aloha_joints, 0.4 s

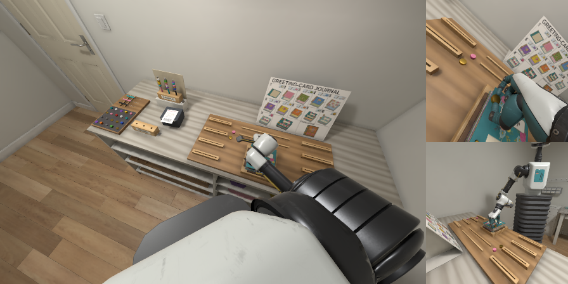R joints -21 31 118 -3 -72 59, 333 -404 83, 0 0 -100, 75 -66 0, 9, tips 18 30 107, 20 63 109, 6 45 63, -10 42 57, -22 41 51. Torso joints 441. Base. Head -25 55. Camera 55 -35 733, 52 -24 -82, -42 -91 0
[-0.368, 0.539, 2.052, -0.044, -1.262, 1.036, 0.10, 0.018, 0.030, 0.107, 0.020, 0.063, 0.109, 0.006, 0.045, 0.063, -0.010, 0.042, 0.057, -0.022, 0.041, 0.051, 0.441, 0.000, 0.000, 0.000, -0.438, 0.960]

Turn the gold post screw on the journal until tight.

[-0.028, 0.223, 1.799, -0.434, -1.822, 1.581, 0.00, 0.018, 0.045, 0.100, 0.021, 0.046, 0.099, 0.006, 0.045, 0.063, -0.011, 0.043, 0.056, -0.021, 0.041, 0.052, 0.441, 0.000, 0.000, 0.000, -0.437, 0.960]
